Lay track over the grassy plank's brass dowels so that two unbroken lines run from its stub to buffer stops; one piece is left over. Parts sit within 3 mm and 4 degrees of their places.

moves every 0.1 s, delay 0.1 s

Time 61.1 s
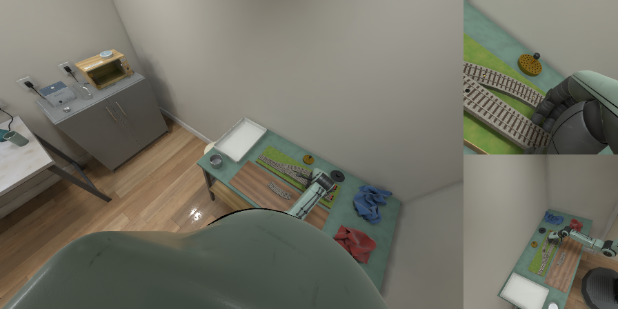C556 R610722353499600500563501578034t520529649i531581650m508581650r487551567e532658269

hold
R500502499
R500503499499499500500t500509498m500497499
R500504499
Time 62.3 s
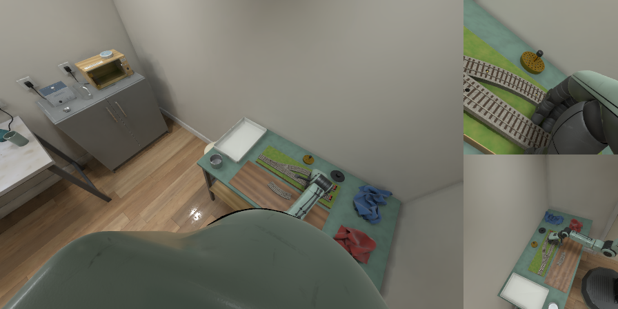C556 R610725353500600499562500578034t520529649i531581650m508582650r487551567e532658269

R500500500500500500500
hold
hold
R500500500500501500500
R501500500500502500500
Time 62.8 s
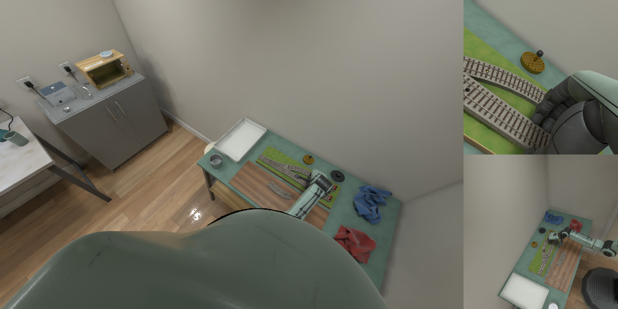C556 R610725353500600500562500578034t520529649i531581650m508582650r487551567e532658269

R501501500
hold
hold
hold
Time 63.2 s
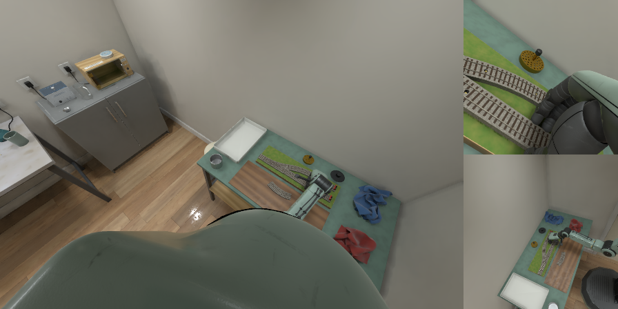C556 R610726353500600500564500577034t520529649i531581650m508582650r487551567e532658269

R500500500
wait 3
R499501500
R499502500
R499502500
R500502500
Rt502509498m499497499
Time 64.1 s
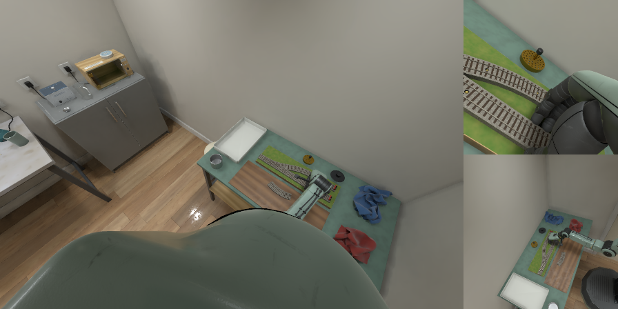C556 R610726353500600500564500577034t520529649i531581650m508582650r487551567e532658269

R500501500
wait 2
Rt501505499i500498499m500498499
R500500500t500501500i500501500m501500500
R500499500t500499500m500501500
R500498500
R500496500t500499500i500501500m499501500
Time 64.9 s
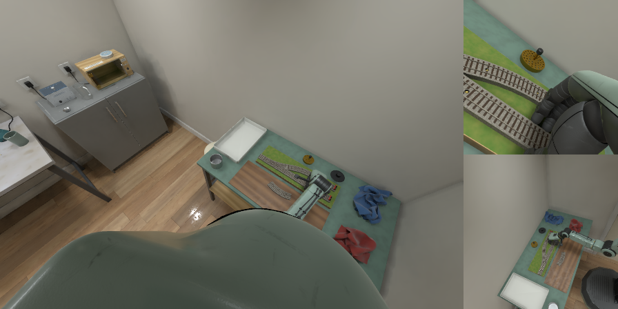C556 R610726353500600500564500577036t520527649i531582650m508583650r487551567e532658269

R500494500t500499500m500502500
R500491500t500496500i500506500m500505500r500499502
R500487500t500493500i500509500m500507500r500498506
R500479500t500496500i500507500r500499506
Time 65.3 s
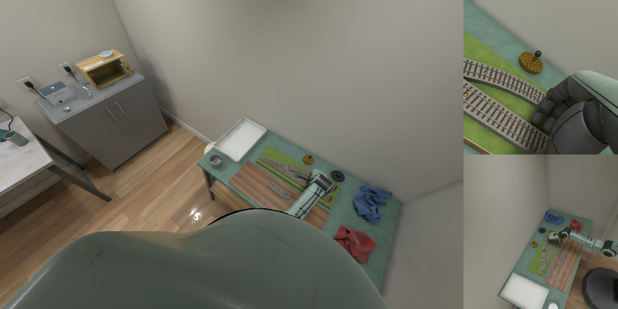C556 R610724353500600500564500577040t519526649i531584650m508585650r487551567e532658269

R499470500m501503500r500499507
R499459499501500499500r500499506
R497452497502500498500i500499500r500499505
R493452493505500495500
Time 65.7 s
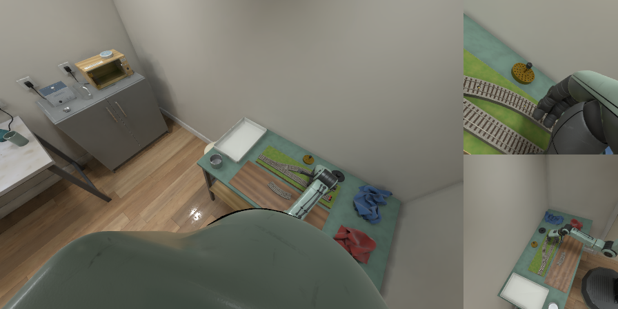C556 R610710353501600501564499577050t519522649i531591650m508591650r487549576e531658268

R490454489509500492500r500500502
R486461485512500490500
R484471481515499487500
R482479479516499485500
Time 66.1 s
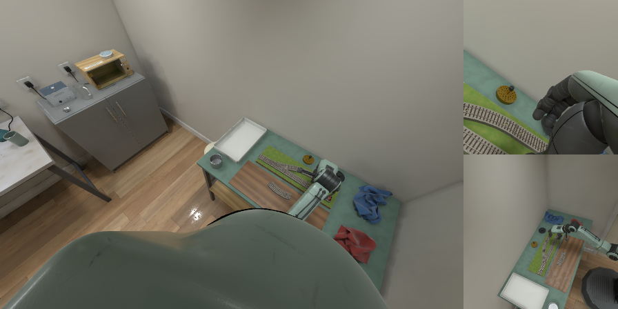C556 R606690349512598514563482576050t519522649i531590650m509591650r487549580e522662260

R482487480516500485500
R482496481516500486500
R485501484514500488500
R489502487511500490500
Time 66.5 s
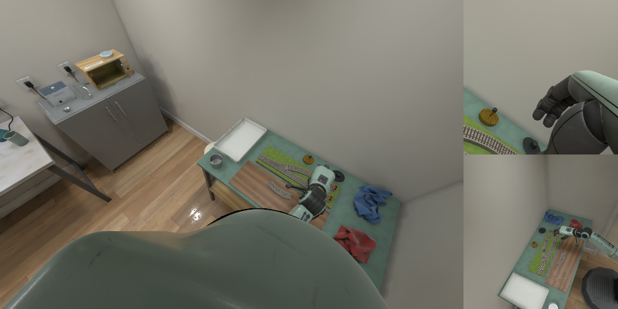C556 R599683342533587536555451568050t519522649i531590650m509591650r487549580e503665243

R494502491507500494500
hold
hold
hold
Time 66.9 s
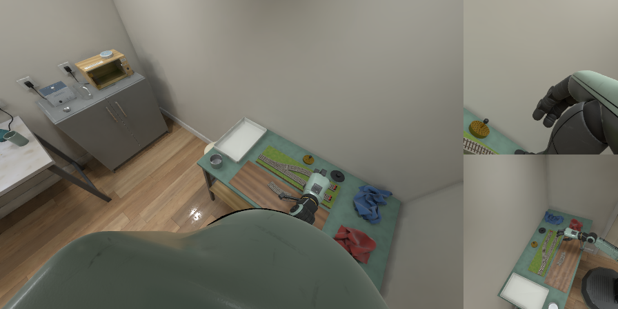C556 R596684338541579546549439562050t519522649i531590650m509591650r487549580e495665237

hold
hold
hold
hold
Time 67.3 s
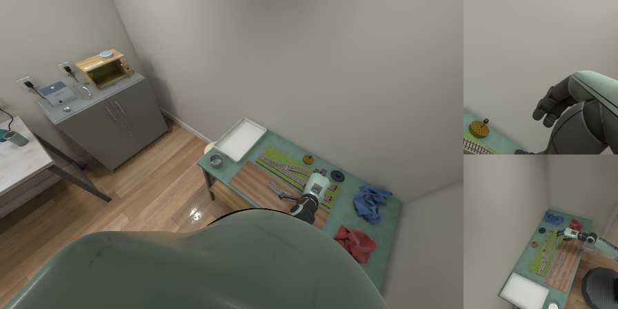C556 R596684338541579546549439562050t519522649i531590650m509591650r487549580e495665237

hold
hold
hold
hold
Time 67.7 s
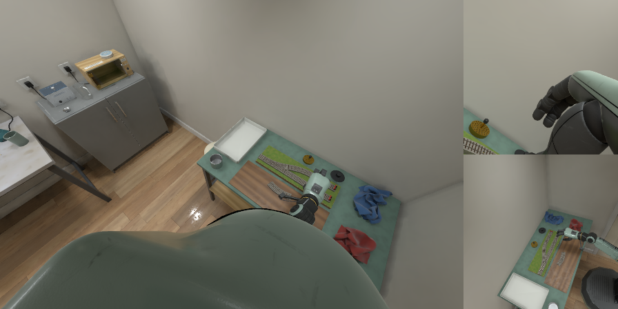C556 R596684338541579545549439562050t519522649i531590650m509591650r487549580e495665236

hold
hold
hold
hold
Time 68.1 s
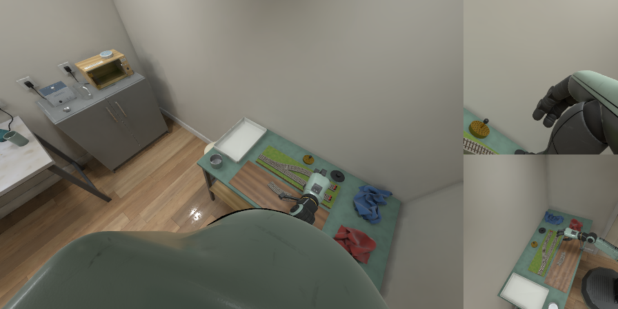C556 R596684338541579545549439562050t519522649i531590650m509591650r487549580e495665237

done
